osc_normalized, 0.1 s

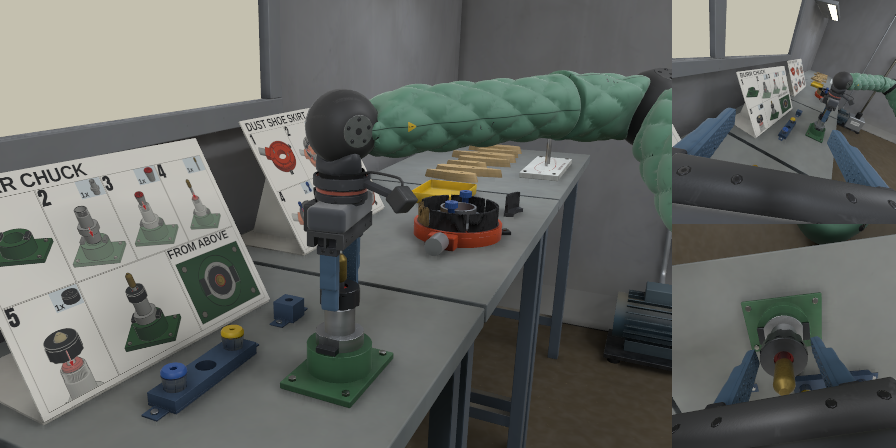R 545 -334 120, 1 0 -100, -18 98 0, 62. L 578 239 354, 42 -90 -14, -91 -42 3, 110. Base. Camera 169 312 429, 49 -82 -28, -86 -51 0

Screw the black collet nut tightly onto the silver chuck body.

[0.000, 0.000, 0.000, 0.000, 0.000, 0.000, 0.59, 0.000, 0.000, 0.000, 0.000, 0.000, 0.000, -1.00, 0.000, 0.000, 0.000]
